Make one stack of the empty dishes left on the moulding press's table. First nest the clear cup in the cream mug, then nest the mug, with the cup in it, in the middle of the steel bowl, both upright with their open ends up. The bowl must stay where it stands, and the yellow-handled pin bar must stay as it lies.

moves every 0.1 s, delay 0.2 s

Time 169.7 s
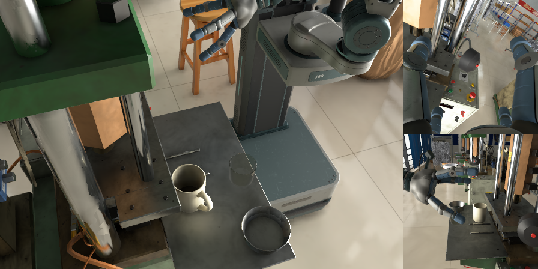C550 R494636451407528478486529595161t500407658i593500658m500593658r407500658e616582464

hold
Rt500508504i496500502m500496502r504500502
Rt500540511i480500508m500480508r520500508
Rt500574508i455500511m500455511r545500511
Rt500599489i443500509m500443509r557500509
Rt500586474i447500503m500447503r553500503
Rt500552477i467500499m500467499r533500499
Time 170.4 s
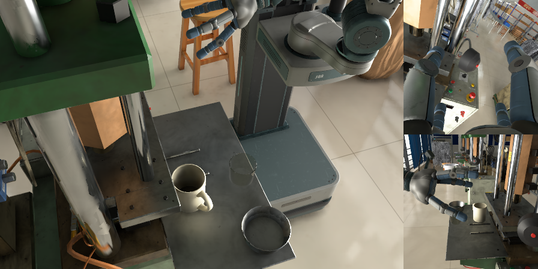C550 R494636451407528478486529595116t500442668i577500664m500577664r423500664e616582464

hold
Rt500507495m500493499
Rt500506496i498500500m500498500r499500500
Rt500492505r493500500
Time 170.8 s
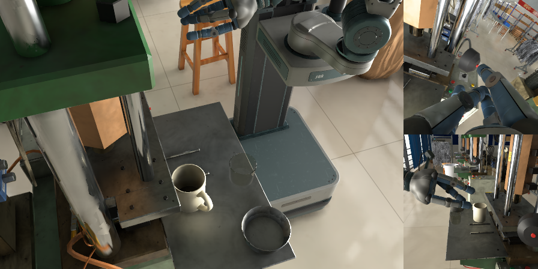C550 R494636451407528478486529595000t500521648i527500668m500532669r473500668e616582464

Rt500492505
Rt500492505r489500501
Rt500490505r486500501
Rt500485507r485500501
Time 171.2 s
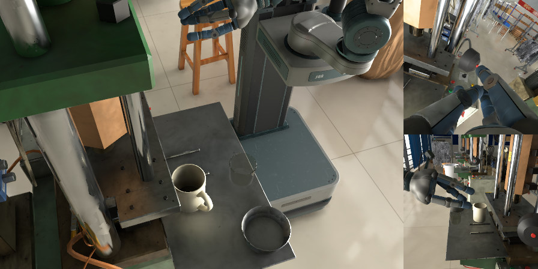C550 R494636451407528478486529595000t500515652i525500668m500532669r469500668e616582464

Rt500482509r486500500
Rt500477509r486500500
Rt500477508r486500499
Rt500482505r486500499
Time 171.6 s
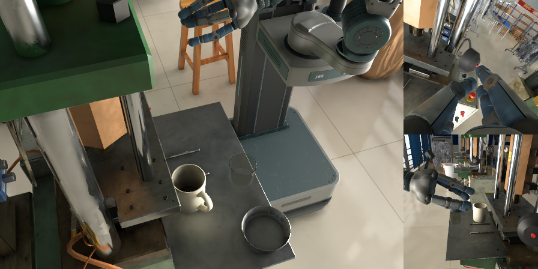C550 R494636451407528478486529595017t500495662i525500668m500531669r451500668e616582464

Rt500478504r487500498
Rt500479503r487500498
Rt500478502r487500498
Rt500476501r487500497
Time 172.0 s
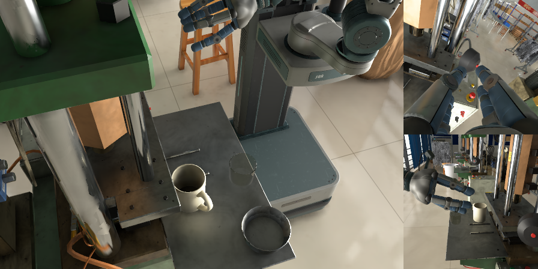C550 R494636451407528478486529595039t500473668i525500668m500531669r437500667e616582464

R501501498500500499500t500478499r488500497
R504504491501499497500t500479498r490500497e505500505
R508507482503498494500t500483497r489500496e509500511
R515512471504497489500t500479495r489500496e510500517
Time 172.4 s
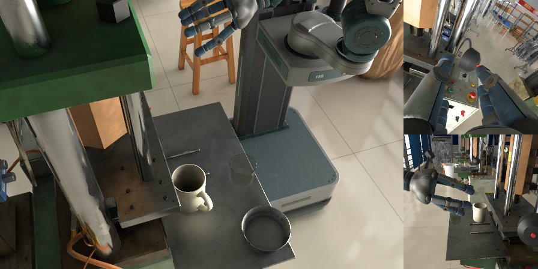C550 R494636451407529478486529595067t500444669i525500668m500531669r423500664e617582464

R519515461505496486500t500478494r489500496e507500517
R522517455506496484500t500477493r489500495
R522518453507496483500t500477491r490500495
R522519453507495482500t500480490r491500495
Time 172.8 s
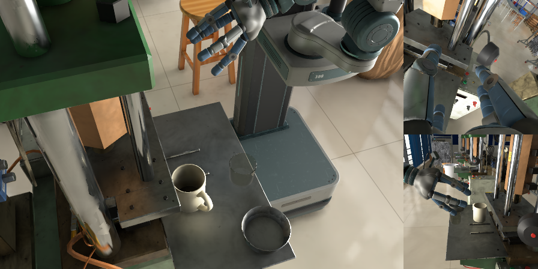C550 R502643435415547475486525596096t500416662i525500668m500531669r409500659e620582471

R522520453506495482500t500484491r489500494
R522520452506495483500t500484489r490500494
R522521452506495483500t500481487
R521523454506495482500t500482486
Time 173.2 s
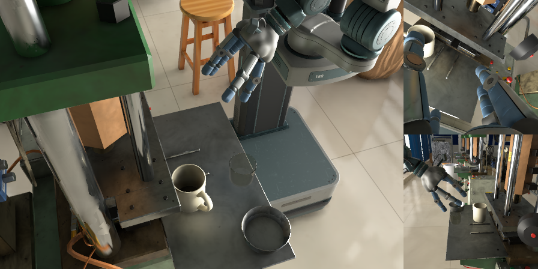C550 R511651418430567476485520597116t500395652i525500668m500531669r399500654e614581471

R519526456506495482500t500487489
R518531458506494482500
R517534461506494482500
R516536465506495483500
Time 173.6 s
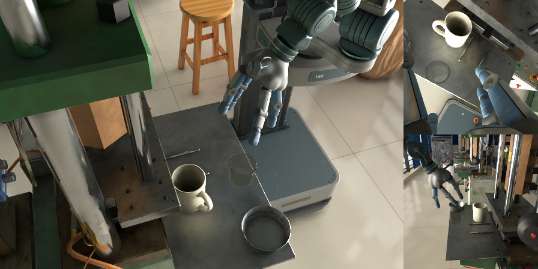C550 R520661399450584479483514597136t500376637i525500668m500531669r394500651e603582461

R513535470505495485500
R509528478504496488500
R505519487502498492500
R503509494501499496500
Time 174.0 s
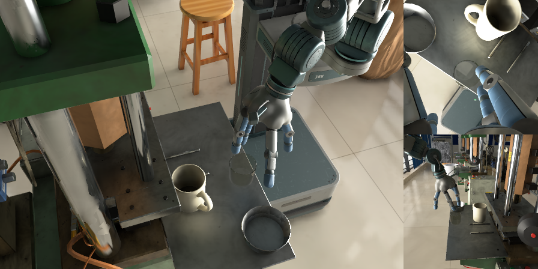C550 R527676385472595485479509597138t500374636i525500668m500531669r394500651e591586446

R501503498
hold
hold
R500501500
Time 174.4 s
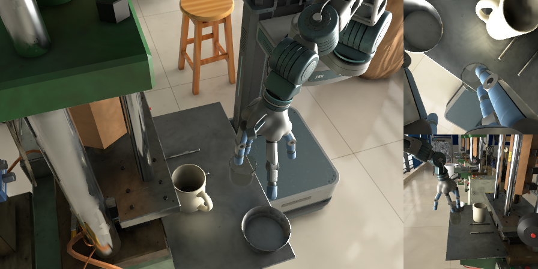C550 R529680383477596486478509597138t500374636i525500668m500531669r394500651e586588442

R502507499
R503514499
R503516500
R503514501
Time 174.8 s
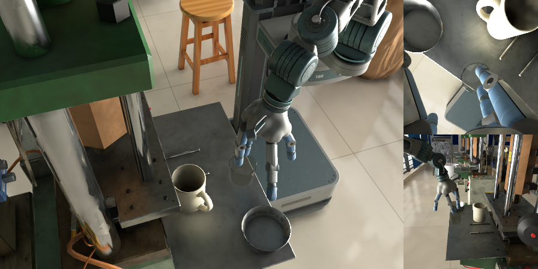C550 R529682383477596486478509597138t500374636i525500668m500531669r394500651e586588441

R503510503
R502507503501500499500
R500506501504500497500
R499506499508500495500
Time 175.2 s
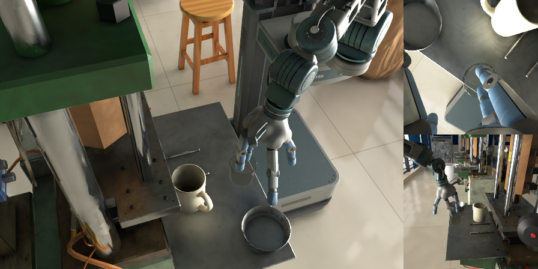C550 R530687383477596486478509597137t500374636i525500668m500530669r394500651e585589440

R498508497511500493500
R498509497511500492500i502500500
R498508497509500494500
R499505498506500496500i504501501
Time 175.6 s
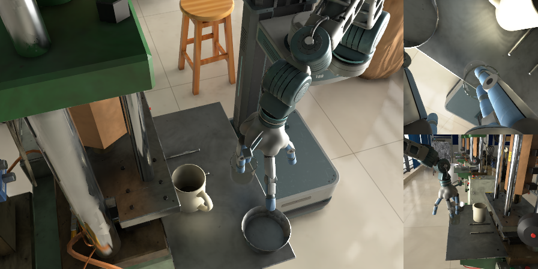C550 R530690383485599498478499598136t500374636i523500667m500529668r394500650e581592435

R500502499503500498500i505501501
Ri505501501
R500501500
hold
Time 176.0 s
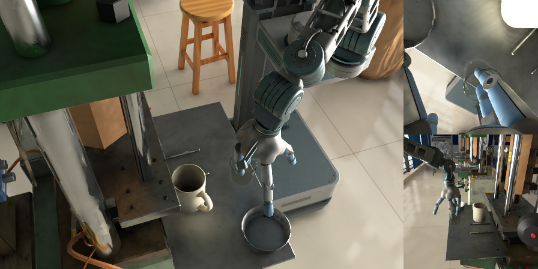C550 R530691383490599506478492597135t500374636i523500667m500528668r394500650e576595429

hold
Ri511500502m500515502
Ri518500503m500518502
hold
Rm500518501
Ri518500502
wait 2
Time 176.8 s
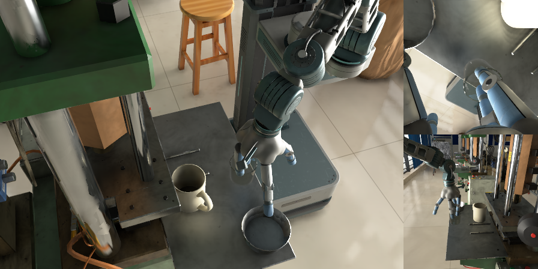C550 R530691383490599506478492597135t500374636i524500668m500528668r394500650e576595429

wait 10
R500498500
R500494500
R500490500
R500486500
R499476500500499500500
R497465499501498500500
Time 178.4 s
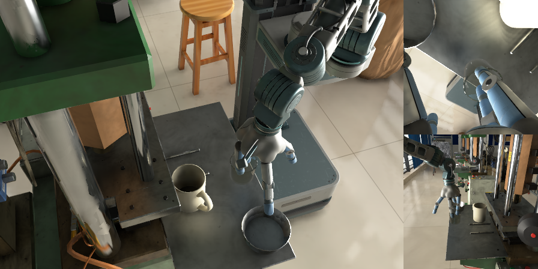C550 R530689383490599506478492597135t500374636i524500668m500528668r394500650e577594430

R493456497501493500500
R487454494500487500500
R478459491500483500500
R470468488500482500500
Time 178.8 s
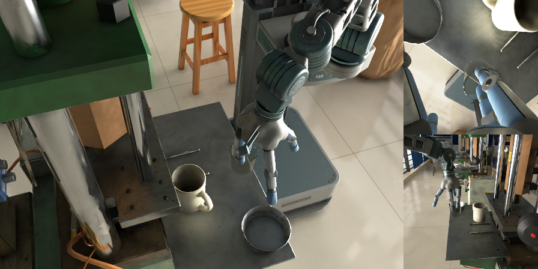C550 R528676382490599506474492596135t500374636i524500668m500528668r394500650e578592432

R460481483500482500500
R454492481500483500500
R453500481500485500500
R457502482500487500500
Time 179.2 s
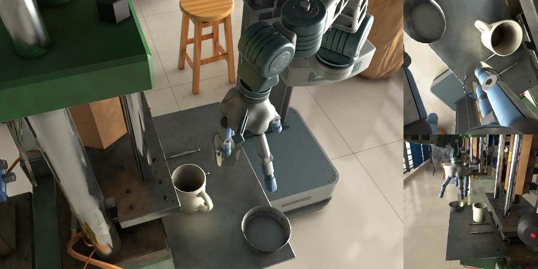C550 R517662377489599502450492586135t500374636i524500668m500528668r394500650e570592429

R468502487500490500500
R479501491500493500500
R490500495
hold
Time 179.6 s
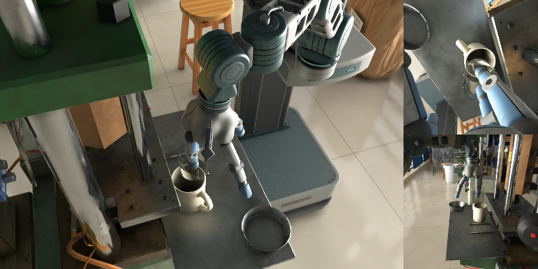C550 R499662370489599501435492575135t500374636i524500668m500528668r394500650e553599422

hold
hold
R500507500500499501500
R500516500
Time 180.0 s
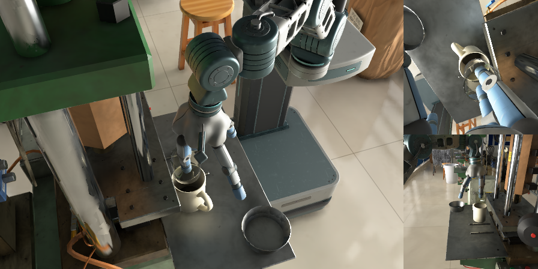C550 R497662368489599500432492573135t500374636i524500668m500528668r394500650e550601421

R501523500500500500500
R500525500
R500526500
R501525500
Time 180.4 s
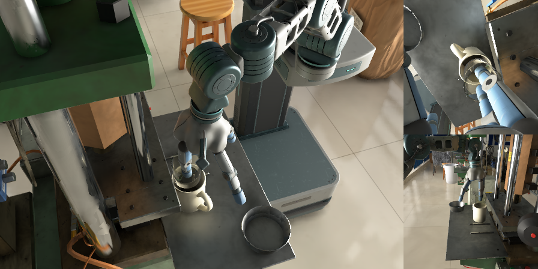C550 R497668368488599501432492573135t500374636i524500668m500528668r394500650e552602421

R500523500500500503500
R500521500500500507500
R501519500500500511500
R501517500500500513500
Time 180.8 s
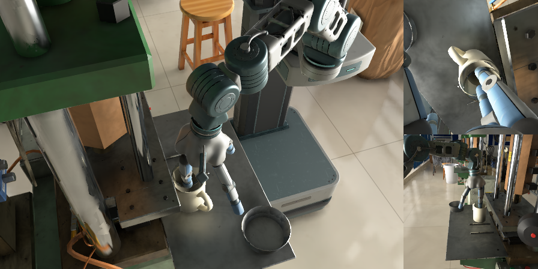C550 R497679368487599501432491573136t500374636i524500668m500529668r394500650e553603420

R501514501500500510500
R500511501500500507500
R500509500
R500509500
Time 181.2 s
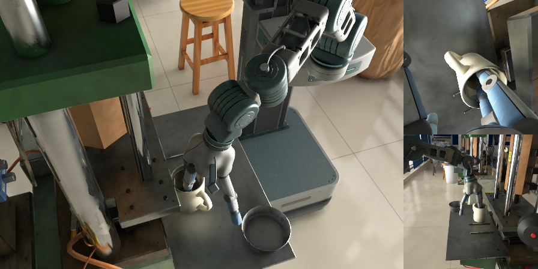C550 R497686368473596500434481573136t500374636i524500668m500529669r394500650e559603419

R500506500
hold
hold
R501502500501500500500
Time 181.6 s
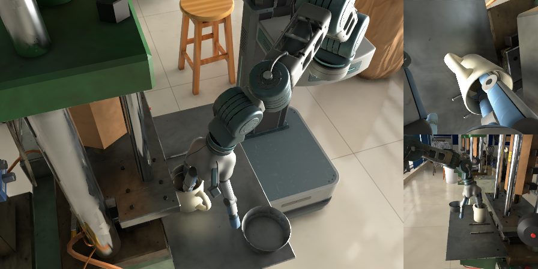C550 R497689368470595500435479573136t500374636i525500668m500529669r394500650e560604419

hold
hold
hold
Ri502500500m500502500
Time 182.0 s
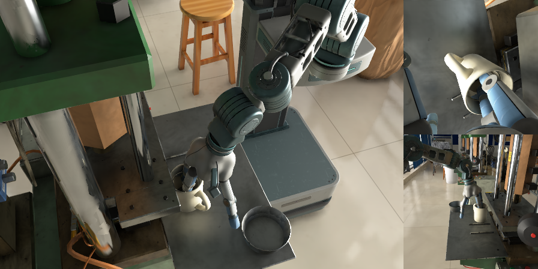C550 R496689368469595501435479573136t500374636i525500668m500529669r394500650e560604418

hold
hold
Ri502500500m500502500
hold
Ri503500501
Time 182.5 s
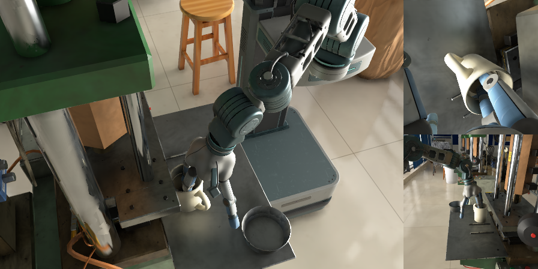C550 R496689369469595501436479573135t500374636i523500667m500527668r394500650e560604418

hold
hold
Ri501500500m500502501
hold
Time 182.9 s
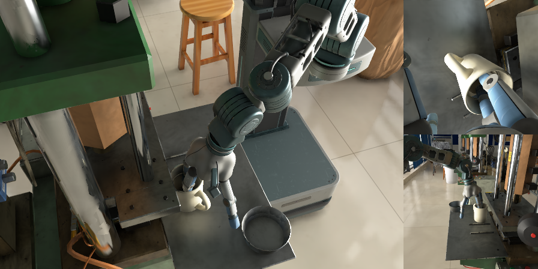C550 R496689368469595501435479573134t500374636i523500667m500527668r394500650e560604418

hold
hold
hold
R501494499m500499500
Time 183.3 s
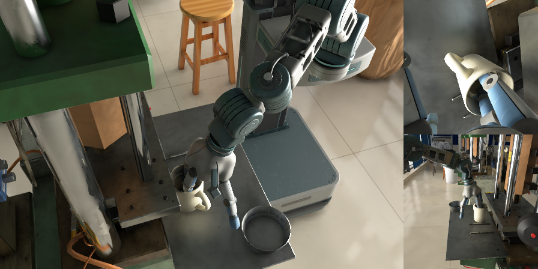C550 R497689368470595501435479573136t500374636i522500667m500529669r394500650e560604418

R501486499
R501480499i501500500m500501500
R501478500m500501500
R500474500
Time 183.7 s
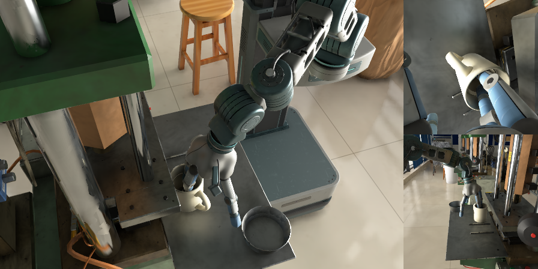C550 R497686368470595501435479573135t500374636i523500667m500528668r394500650e561603419

R502469501
R509465501
R517466502
R519473502
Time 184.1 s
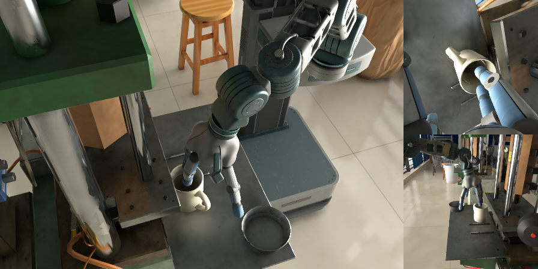C550 R498674368470595501435479573136t500374636i523500667m500529668r394500650e562600420

R514483502
R507492501
hold
hold
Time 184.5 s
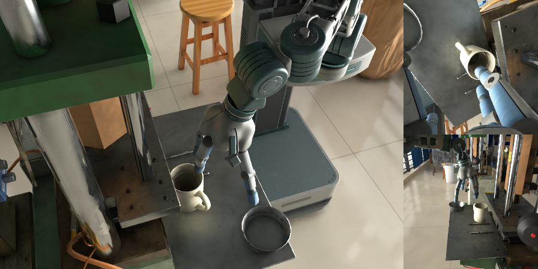C550 R504664369470595501435479573136t500374636i523500667m500529668r394500650e567596423

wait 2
Rt500502502i501500500m500501500r502500501
hold
Rt500502502
Rt500502502r502500501
Rt500502502i501500500m500501500r502500501
Rt500502502
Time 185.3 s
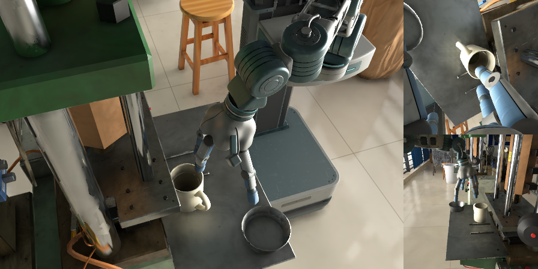C550 R504664369470595501435479573134t500377639i524500667m500530668r396500651e567596422

Rt500502502r502500501
Rt500502502r502500501
Rt500502502i501500500m500501500r502500501
Rt500502502r502500501
Rt500502502r502500501
Rt500502502r502500501
Rt500502502i501500500m500501500r502500501
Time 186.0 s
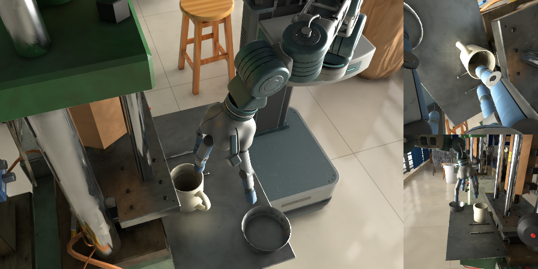C550 R504664369470595501435479573132t500380642i526500667m500531668r398500653e567596422

R500501500499501501500t500513509i507500500m500507500r517500507
R501502500498502503500
R503503500497505506500t500512507i507500500m500507500r517500506
R504505499495508509500t500511505i507500500m500507500r517500505e520499503
R504506498494510511500t500511504i507500500m500507499r517500504
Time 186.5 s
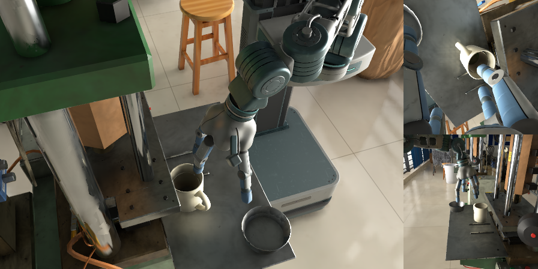C550 R504664369468595500437478574126t500391650i530500667m500535668r410500658e568596423

R505507499493511513500t500512504i507500499m500507499r517500503
R504508499493511514500t500513503i507500499m500507499r517500502
R504508499493511514500t500513503i507500499m500507499r517500501
R505508498493511513500t500513502i507500499m500507499r517500501
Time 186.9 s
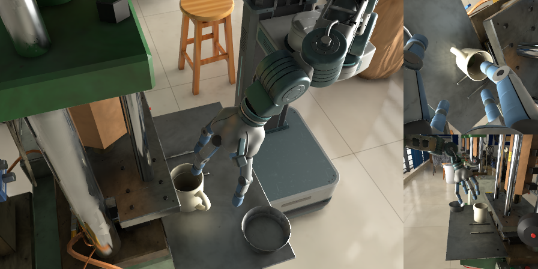C550 R506667368454589498451477584120t500404656i538500667m500543668r428500663e576596424

R504508498493512513500t500513501i507500499m500507499r517500500
R504508498493512513500t500511500i507500498m500507498r517500499
R505508498493511513500t500511499i507500498m500507498r517500498
R505508498493511513500i504500498m500507498r517500497
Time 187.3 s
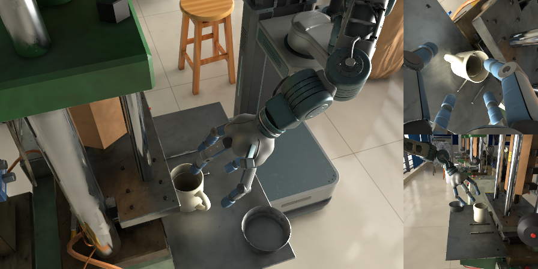C550 R507670368438579498470479593111t500420658i545500666m500551667r448500664e584597423

R504508498493511514500i500500498m500506498r517500496
R504509498493512514500i496500498m500506498r516500496
R504509498493512513500i495500498m500506497r516500495
R504508498493511513500i494500498m500506497r516500494
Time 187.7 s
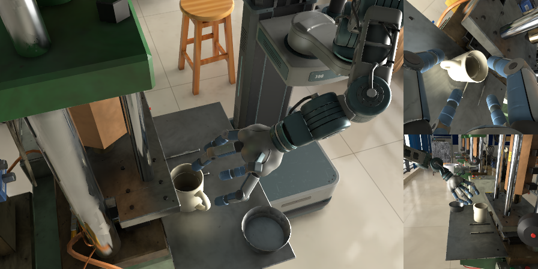C550 R508673367425566501489485598108t500431658i551500663m500558665r467500662e589603418

R504507498494510512500i494500498m500506497r515500493
R504506498495508510500i494500498m500506497r515500493
R502505499496506508500i495500498m500506497r514500492
R500503500498504505500i495500498m500504497r514500491
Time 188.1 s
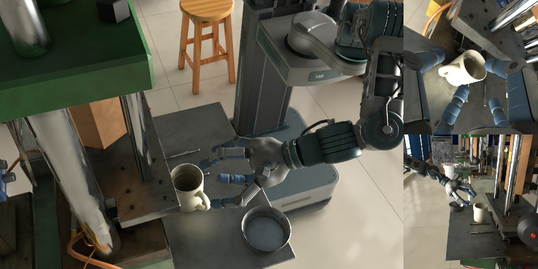C550 R510676367415552508507495600115t500431657i544500661m500565661r485500655e593612410

R500501500499502502500i496500498m500501498r513500491
Ri497500498m500499499r513500490
Rr512500489
Rr512500489
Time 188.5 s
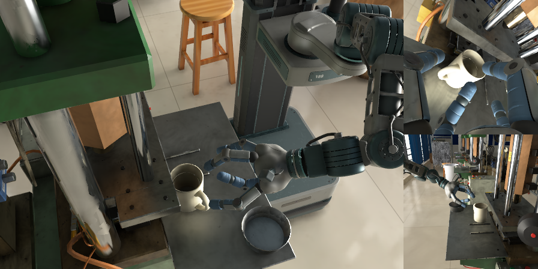C550 R510677366412545512514500599120t500431657i539500659m500570658r501500646e594617406

R499501500r511500488
R494502500500501497500r510500488
R487504501499503495500r508500490
R478506502498505492500r505500491
